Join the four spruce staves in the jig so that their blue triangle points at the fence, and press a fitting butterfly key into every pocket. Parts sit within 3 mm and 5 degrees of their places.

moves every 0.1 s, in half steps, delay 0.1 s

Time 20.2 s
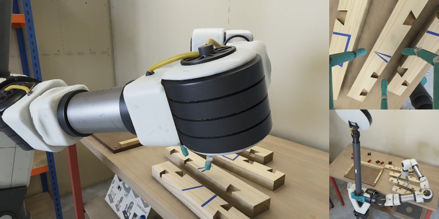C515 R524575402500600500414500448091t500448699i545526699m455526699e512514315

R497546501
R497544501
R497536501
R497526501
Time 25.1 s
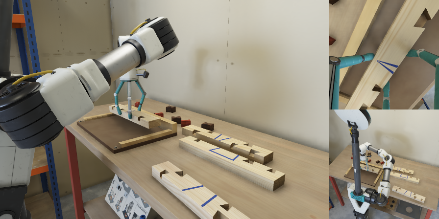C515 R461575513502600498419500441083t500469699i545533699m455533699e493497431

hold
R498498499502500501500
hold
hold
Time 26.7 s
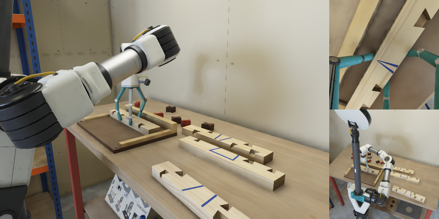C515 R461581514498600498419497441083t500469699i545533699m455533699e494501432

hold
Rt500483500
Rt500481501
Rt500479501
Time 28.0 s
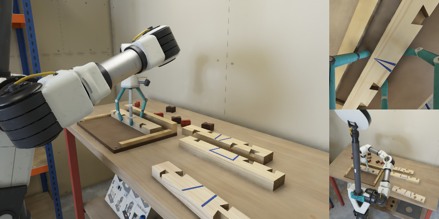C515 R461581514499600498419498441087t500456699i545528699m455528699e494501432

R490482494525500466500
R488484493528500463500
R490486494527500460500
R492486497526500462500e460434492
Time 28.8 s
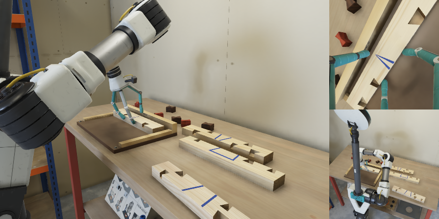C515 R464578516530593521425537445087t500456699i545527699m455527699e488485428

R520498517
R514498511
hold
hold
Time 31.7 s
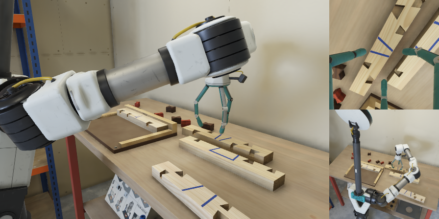C515 R545573457500600501423500437092t500448699i545527699m454526699e524503370

R501522498498500499500e502508504
hold
hold
hold
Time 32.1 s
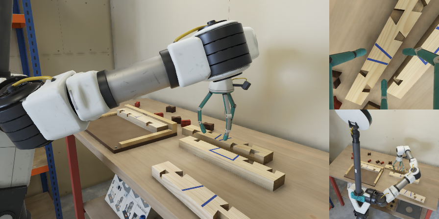C515 R546577456500600500423500437092t500448699i545527699m454526699e524503370

hold
hold
R498508499
R497520498
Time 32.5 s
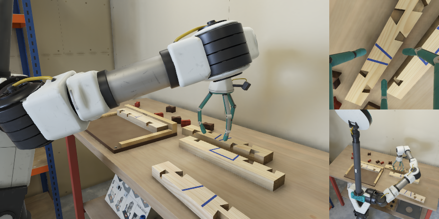C515 R546577456500600500423500437092t500448699i545527699m454526699e524503370

R497532498
R498538499
R497532501
R497524501
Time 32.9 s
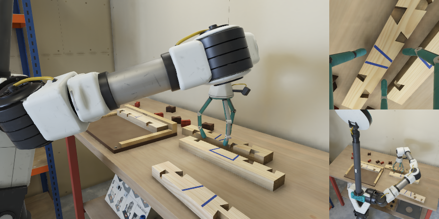C515 R546583456500600500423500437092t500448699i545527699m454526699e525506370

R496514500
hold
hold
hold
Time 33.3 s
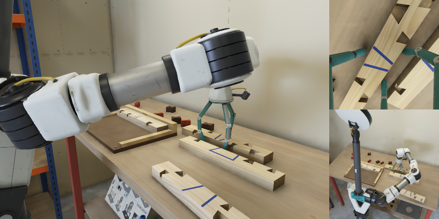C515 R546585456500600500423500437092t500448699i545527699m454526699e525507369

hold
Rt500517500
hold
Rt500515500
Rt500513499i500499500
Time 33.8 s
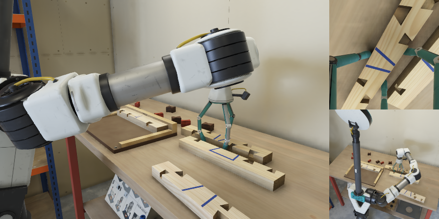C515 R546585456500600500423500437084t500461700i545528699m454527699e525507369

Rt500516499
Rt500517498
Rt500518497
hold
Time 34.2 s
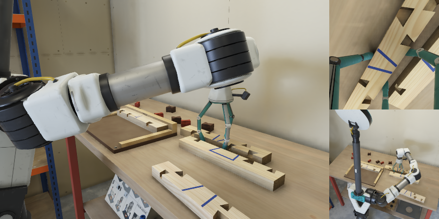C515 R546585456500600500423500437083t500467700i545532699m454531699e525507369

Rt500515496
hold
hold
R497472501
R497444501
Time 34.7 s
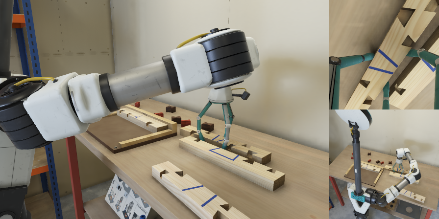C515 R546585456500600500423500437083t500469699i546533699m454533699e525506369

R497404501
R492378502500498500500
R474372512500480500500
R451382526500456500500e481452523
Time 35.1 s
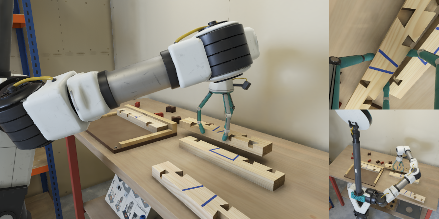C515 R546571456500600500423500436083t500469699i546533699m454533699e523500370

R425416541500432500500
R408452549498416499500
R398478555498406499500
R394488557500402500500
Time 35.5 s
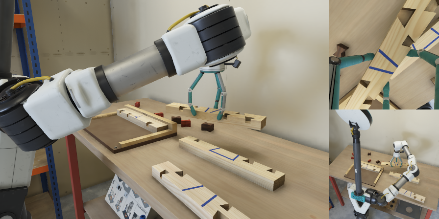C515 R535559462500600500451500413083t500469699i546533699m454533699e520495376

R394492557500402500500
R394494557500402500500e493500550
R394494557500402500500e490498555
R394494557500400500500
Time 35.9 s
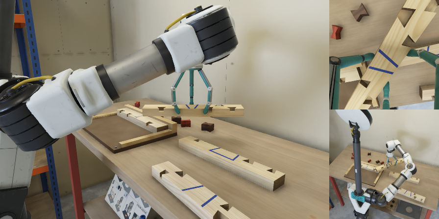C515 R519558471501600500503500400083t500469699i546533699m454533699e519495384

R393494559499400502500
R394496557499400502500
R394496557501402503500
R394496557502402501500
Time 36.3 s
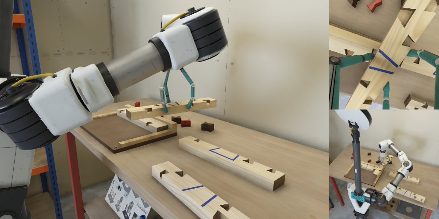C515 R502558480501600500556499417083t500469699i546533699m454533699e516495395

R394498557500402500500e473504575
R394498557500402500500
R394500557500402500500
R394498557500402500500
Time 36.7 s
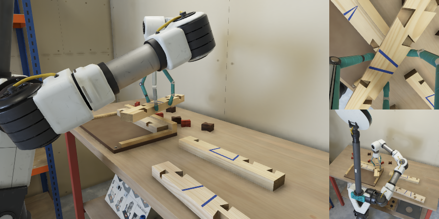C515 R486558490500600500591499458083t500469699i546533699m454533699e511496407

R394500557500400500500
R394500557500400500500
R394502557500400500500
R397506556499404502500
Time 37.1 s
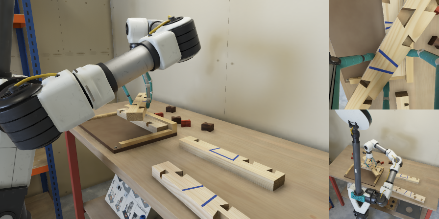C515 R469558499501600500599499512083t500469699i546533699m454533699e504498420

R410530548499416502500e455520566
R427556537500434500500e468530551
R456574522500458500500e487538532
R477576511e502546520
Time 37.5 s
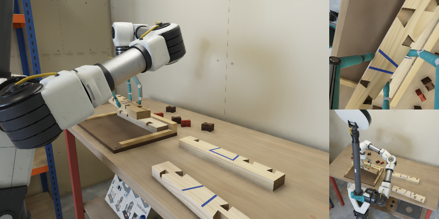C515 R455564506501600499584500554083t500469699i546533699m454533699e497501430

R491564504e508540510
R497548501
R497526498
hold
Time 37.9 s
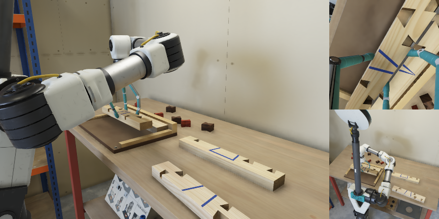C515 R454575507500600499581500559083t500469699i546533699m454533699e499507431

hold
hold
hold
R498504499500500496500
R497512498500500493500
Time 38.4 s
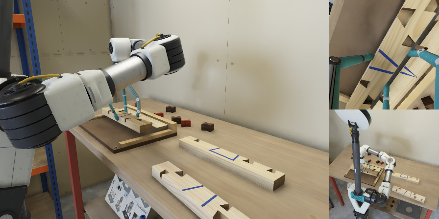C515 R454576507500600499581500559083t500469699i546533699m454533699e499507431

R493516503498500492500
R491514506
R491514506
R496514502502500501500
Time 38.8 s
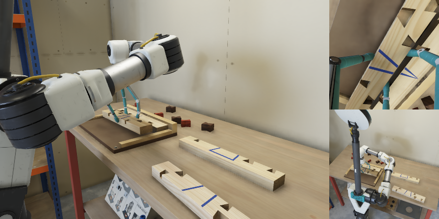C515 R453578507504600498581498559083t500469699i546533699m454533699e497507432

R498514499505500503500
R498514499507500504500
hold
hold
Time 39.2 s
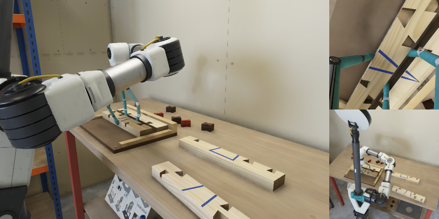C515 R453581507502600501581498559083t500469699i545533699m454533699e499509431

hold
hold
Rt500483501
Rt500481501
Rt500479501
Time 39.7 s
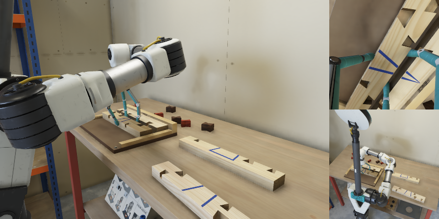C515 R453581507502600501581498559085t500462700i545530699m453530699e499509431

Rt500486499
Rt500498499
Rt500504499
hold
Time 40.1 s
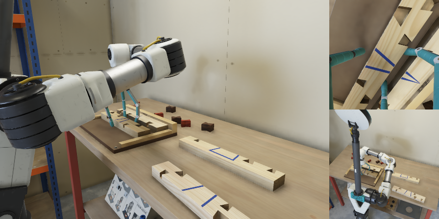C515 R453581507502600501581498559094t500447699i545527699m454527699e499509431

Rt500503500
hold
hold
R495492497506500490500
R493484496515500479500
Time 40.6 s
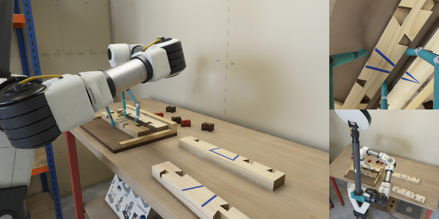C515 R453581507502600501581498559091t500451699i545527699m454527699e499509431

R491478495521500470500
R494476499522500469500
R511484509516500477500
R527490521
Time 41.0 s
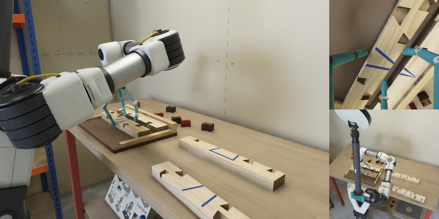C515 R454578507517598512579480558090t500451699i546526699m454526699e497501430

R537496528
R537498528
R527498521t500503501
R515498514t500505501
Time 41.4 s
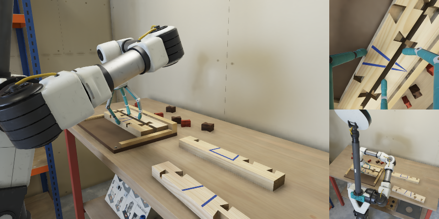C515 R459578511520597514578476557091t500450699i545526699m454526699e498502429

R507498507t500506501
R502500504t500506500
Rt500506499
Rt500507498
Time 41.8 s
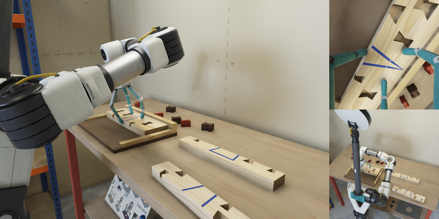C515 R461578513519597514578476557090t500451700i545526699m454526699e498502430

Rt500507497
hold
R497496501t500496501
R492492497t500495502
R490480494500500500500
